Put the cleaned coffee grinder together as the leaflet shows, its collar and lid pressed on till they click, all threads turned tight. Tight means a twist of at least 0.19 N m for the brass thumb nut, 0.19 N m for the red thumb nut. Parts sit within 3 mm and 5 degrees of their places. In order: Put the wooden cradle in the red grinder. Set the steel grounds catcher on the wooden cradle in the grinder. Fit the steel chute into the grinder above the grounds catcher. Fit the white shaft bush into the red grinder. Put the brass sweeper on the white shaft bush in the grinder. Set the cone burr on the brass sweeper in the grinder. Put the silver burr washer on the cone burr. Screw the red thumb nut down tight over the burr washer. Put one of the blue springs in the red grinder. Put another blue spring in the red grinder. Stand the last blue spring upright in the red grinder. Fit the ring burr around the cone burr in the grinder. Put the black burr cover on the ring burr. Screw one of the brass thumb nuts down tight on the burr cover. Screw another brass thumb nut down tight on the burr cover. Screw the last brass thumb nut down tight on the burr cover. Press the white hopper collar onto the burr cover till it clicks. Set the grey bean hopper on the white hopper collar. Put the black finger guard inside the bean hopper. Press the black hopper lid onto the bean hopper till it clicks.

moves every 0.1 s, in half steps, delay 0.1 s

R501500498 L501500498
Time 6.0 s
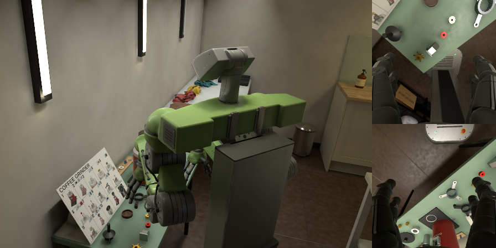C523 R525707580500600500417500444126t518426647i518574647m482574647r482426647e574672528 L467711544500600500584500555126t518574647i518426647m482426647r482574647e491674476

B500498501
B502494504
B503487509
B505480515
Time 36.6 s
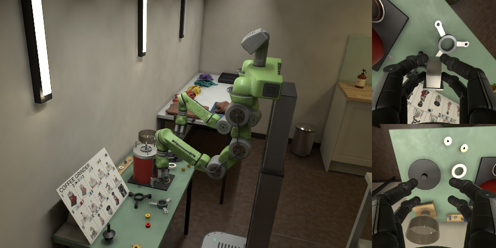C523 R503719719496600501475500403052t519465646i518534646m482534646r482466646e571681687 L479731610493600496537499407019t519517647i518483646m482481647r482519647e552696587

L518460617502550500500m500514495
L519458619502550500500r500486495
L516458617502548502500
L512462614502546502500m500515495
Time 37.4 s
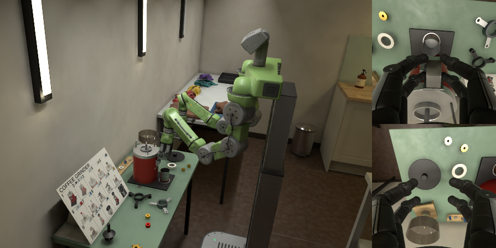C523 R503719719496600501475500403052t519465646i518534646m482534646r482466646e571681687 L484720654492600501477499403019t519517647i518483646m482481647r482519647e542687604

L500498502m500516494
hold
Lm500517494
Lr500483494
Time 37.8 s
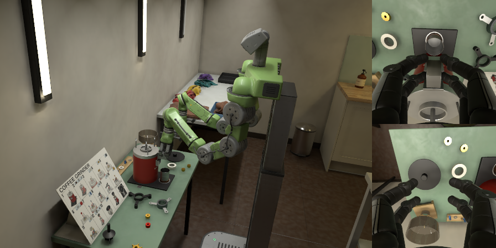C523 R503719719496600501475500403052t519465646i518534646m482534646r482466646e571681687 L484720655492600502475500403019t519517647i518483646m482481647r482519647e541687606

hold
L499498496m500517493
Lr500482494
Lm500518493r500482493
hold
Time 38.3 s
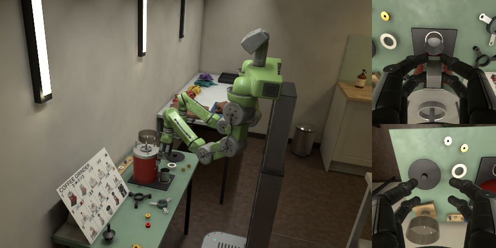C523 R503719719496600501475500403052t519465646i518534646m482534646r482466646e571681687 L483720655492600502475500403019t519517647i518483646m482481647r482519647e541687605

Lr500481493
Lm500518493
L502498500500502500500
L502502500m500519493
L502510500502502500500r500480492
L502518498
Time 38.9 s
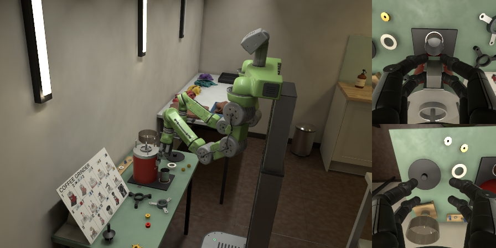C523 R503719719496600501475500403052t519465646i518534646m482534646r482466646e571681687 L483721655492600502474500403019t519517647i518483646m482482647r482519647e541687606

L502526498m500519492
L502530498r500479492
L502530498m500520492
L502526498
